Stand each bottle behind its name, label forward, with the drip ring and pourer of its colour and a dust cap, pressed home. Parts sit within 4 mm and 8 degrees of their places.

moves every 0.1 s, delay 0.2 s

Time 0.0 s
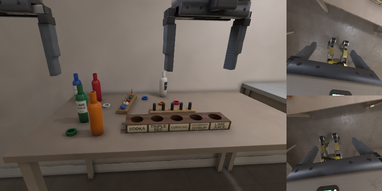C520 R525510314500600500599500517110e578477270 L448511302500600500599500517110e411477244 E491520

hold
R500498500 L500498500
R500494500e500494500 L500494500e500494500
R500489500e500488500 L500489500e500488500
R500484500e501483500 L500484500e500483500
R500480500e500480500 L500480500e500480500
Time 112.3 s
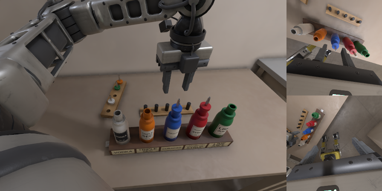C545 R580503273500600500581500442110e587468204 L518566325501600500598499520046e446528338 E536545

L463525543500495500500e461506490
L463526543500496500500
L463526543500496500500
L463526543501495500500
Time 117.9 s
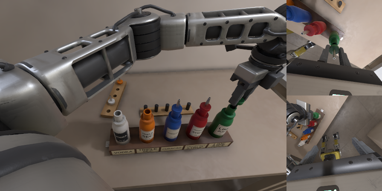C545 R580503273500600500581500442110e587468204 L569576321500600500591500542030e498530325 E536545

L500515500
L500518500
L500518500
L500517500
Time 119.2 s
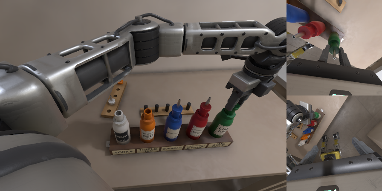C545 R580503273500600500581500442110e587468204 L569583321501600500591499542030e497533326 E536545

L499498499
L500496500
L500485500
L500471500
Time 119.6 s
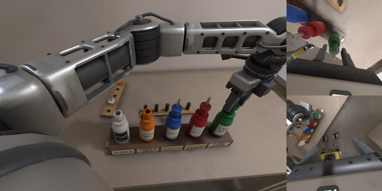C545 R580503273500600500581500442110e587468204 L569583321500600500591500542046e497533325 E536545

L498461501
L495461504
L483474514500499500500
L469490525500497500500
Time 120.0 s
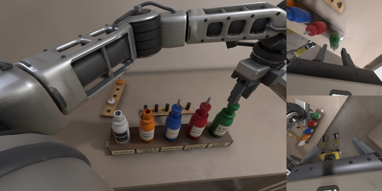C545 R580503273500600500581500442110e587468204 L568568322500600500591500542046e497525325 E536545

L457504533500496500500
L452514536500497500500
L451519538500497500500
L451520538500496500500
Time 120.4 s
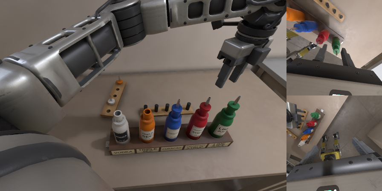C545 R580503273500600500581500442110e587468204 L554567332500600500589500546046e480526334 E536545

L451520538500496500500
L451520537500497501500
L451520537500497501500
L452520538500496500500
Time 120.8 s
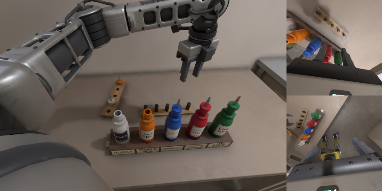C545 R580503273500600500581500442110e587468204 L532575349500600500586499550046e459531338 E536545

L452520538500496500500
L451520538500496500500
L451520538500497500500
L451519538500497500500
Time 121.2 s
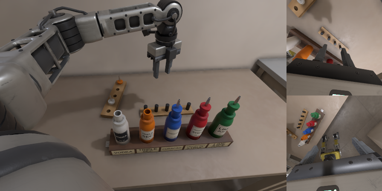C545 R580503273500600500581500442110e587468204 L511584365500600500583500555046e443535337 E536545

L452519537500496501500
L452520537500496501500
L452521537501497500500
L452522537501497500500
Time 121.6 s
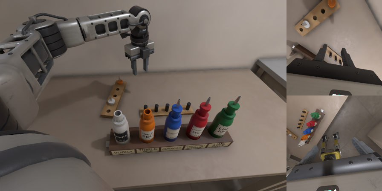C545 R580503273500600500581500442110e587468204 L487594383500600499580501560046e434537335 E536545

L456527534500496500500
L463533529500497500500
L478535518
L492531507
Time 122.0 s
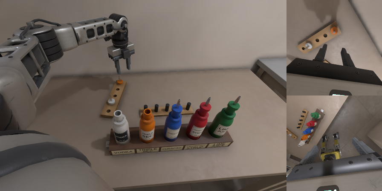C545 R580503273500600500581500442110e587468204 L470603397500600499577500564046e435541335 E536545

L500519502
hold
hold
hold
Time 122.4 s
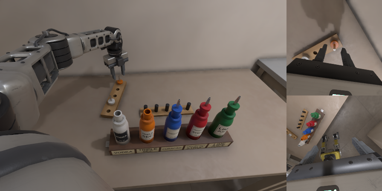C545 R580503273500600500581500442110e587468204 L466614400500600500577500564046e439545335 E536545

L500517500
L501533499
L501528499
L501511500500499500460
